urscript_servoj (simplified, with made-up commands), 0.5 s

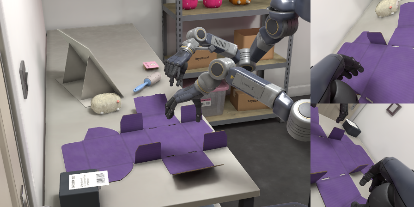R joints 69 46 -61 101 74 -68 -34, 520 -233 138, 28 19 -94, 68 65 33, 20, tips 15 21 125, 15 71 125, 6 43 74, -10 40 66, -21 39 59. L joints 39 70 -75 95 58 -65 23, 555 76 139, 4 -9 -100, -86 50 -8, 79, tips 15 0 124, 21 -94 125, 4 -94 125, -12 -95 121, -28 -95 107. Torso joints 558. Base. Camera 873 1368 792, -15 -90 -41, -98 18 -3
right: servoj([1.1984, 0.8053, -1.0701, 1.7602, 1.2951, -1.1951, -0.5924])
right: rq_move(201)
right: set_thumb([0.015, 0.021, 0.125])
right: set_index([0.015, 0.071, 0.125])
right: set_middle([0.006, 0.043, 0.074])
right: set_ring([-0.010, 0.040, 0.066])
right: set_little([-0.021, 0.039, 0.059])
left: servoj([0.6738, 1.2155, -1.3140, 1.6566, 1.0075, -1.1411, 0.3931])
left: rq_move(45)
left: set_thumb([0.015, 0.000, 0.124])
left: set_index([0.021, -0.094, 0.125])
left: set_middle([0.004, -0.094, 0.125])
left: set_ring([-0.012, -0.095, 0.121])
left: set_little([-0.028, -0.095, 0.107])
set_torso([0.558])
set_base([0.000, 0.000, 0.0000])

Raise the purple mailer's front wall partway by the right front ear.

right: servoj([1.2633, 0.7757, -1.1120, 1.8601, 1.4423, -1.3183, -0.9314])
right: rq_move(255)
right: set_thumb([0.015, 0.033, 0.124])
right: set_index([0.015, 0.061, 0.124])
right: set_middle([0.006, 0.043, 0.073])
right: set_ring([-0.010, 0.040, 0.065])
right: set_little([-0.021, 0.039, 0.058])
left: servoj([0.4236, 1.2373, -1.3334, 1.4317, 1.1037, -1.1004, 0.1671])
left: rq_move(44)
left: set_thumb([0.015, 0.001, 0.124])
left: set_middle([0.004, -0.095, 0.125])
